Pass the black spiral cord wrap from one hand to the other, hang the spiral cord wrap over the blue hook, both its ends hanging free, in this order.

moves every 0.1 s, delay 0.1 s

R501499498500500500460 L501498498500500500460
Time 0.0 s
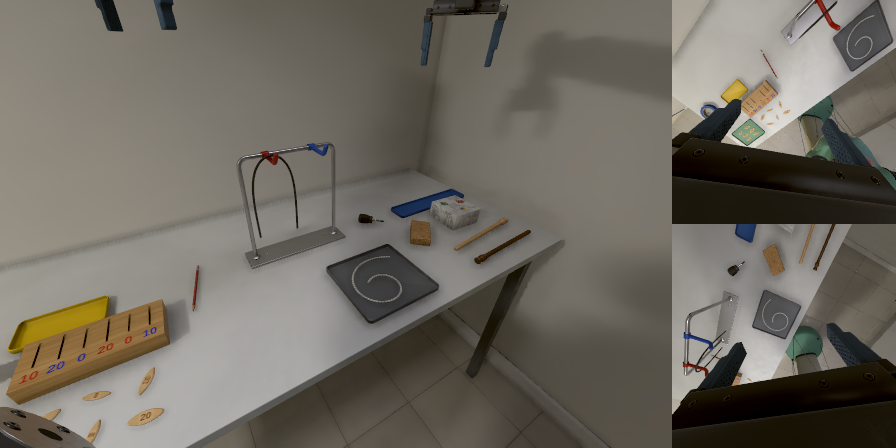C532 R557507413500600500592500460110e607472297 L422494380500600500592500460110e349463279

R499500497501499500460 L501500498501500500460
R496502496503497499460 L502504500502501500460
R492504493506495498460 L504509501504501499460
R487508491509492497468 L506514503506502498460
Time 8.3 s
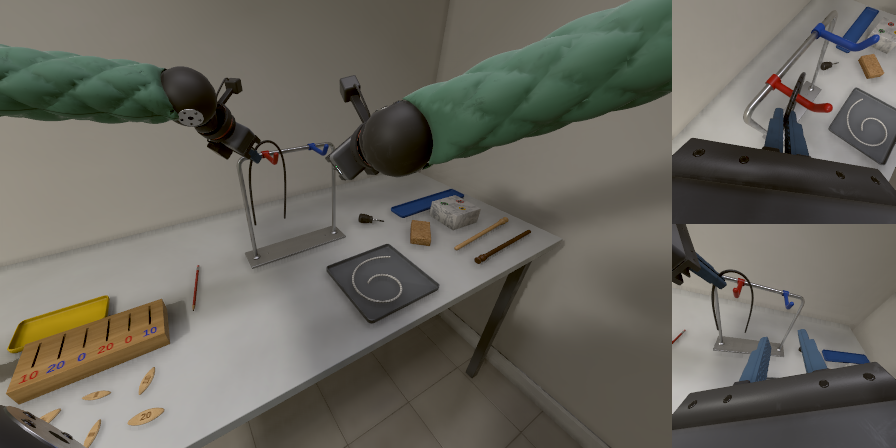C532 R500542384471535589574450544038e622472287 L452552406524570567583522448005e332498303

L523492474500502500500
L528497477500504500500
L533500484500506500500
L535501492500508500500
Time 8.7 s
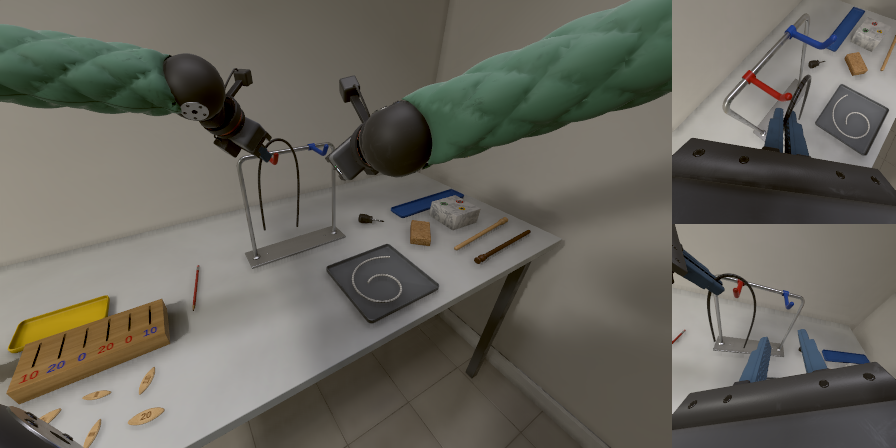C532 R500542384471535589574450544038e622472287 L462550398526570567581522445005e338491306

L533502498500509500500
L528502502500509499500
L520501502500506499500
L512499500500504500500
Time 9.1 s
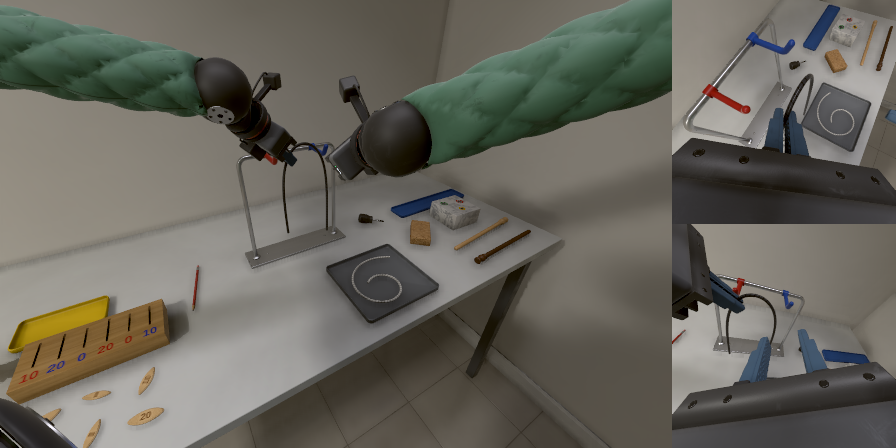C532 R500542384471535589574450544038e621472287 L475552398534570563574522436005e344485312

R500498498 L506498499
hold
hold
hold
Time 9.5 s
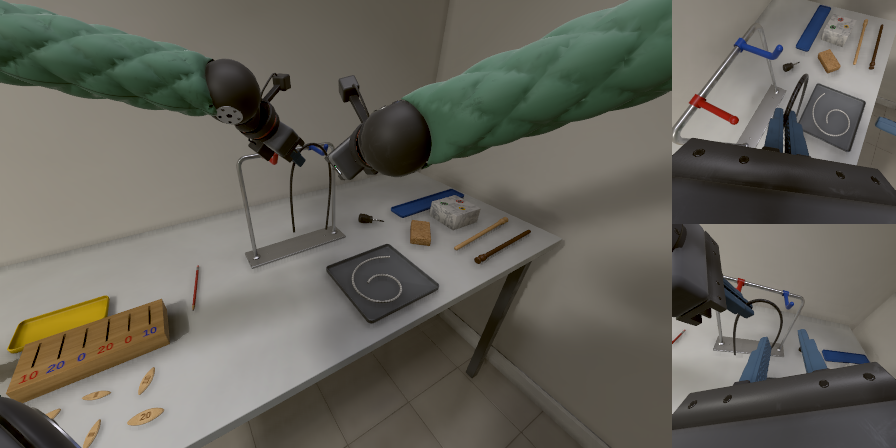C532 R500542384471535589574450544038e621472287 L477552398536570562572522434005e346484313

hold
hold
hold
hold
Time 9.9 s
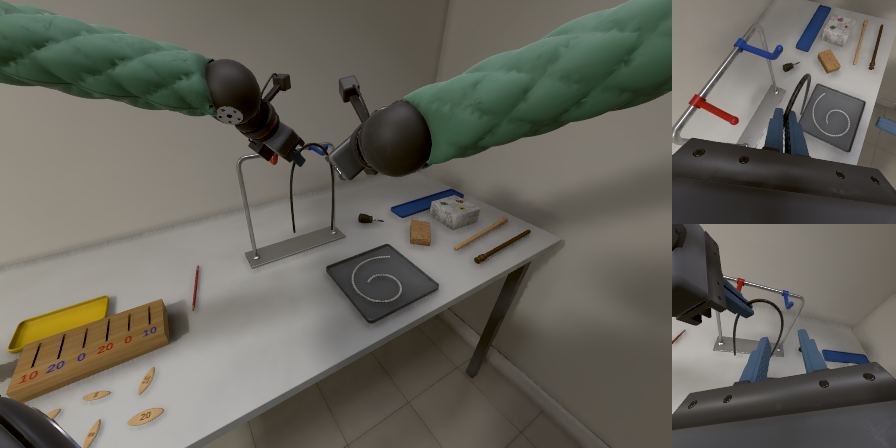C532 R500542384471535589574450544038e621472287 L477552398536570562572522434005e346484313

hold
hold
hold
hold
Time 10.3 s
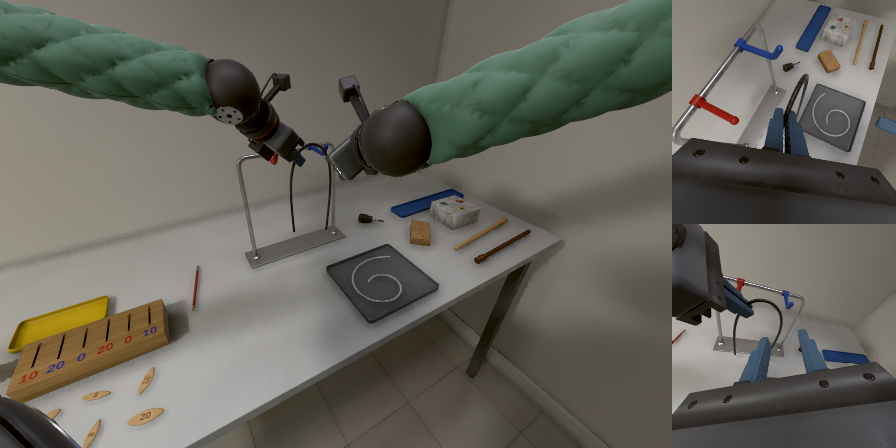C532 R500542384471535589574450544038e621472287 L477552398536570562572522434005e346484313

hold
hold
hold
hold
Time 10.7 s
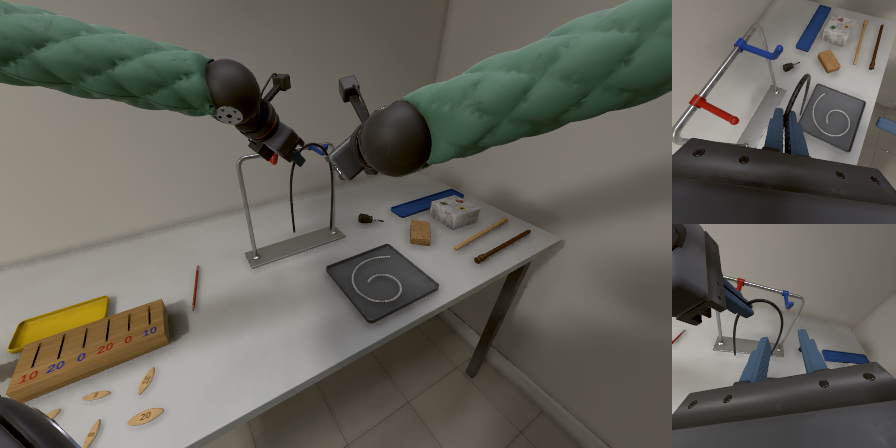C532 R500542384471535589574450544038e621472287 L477552398536570562572522434005e346484313

hold
hold
hold
hold
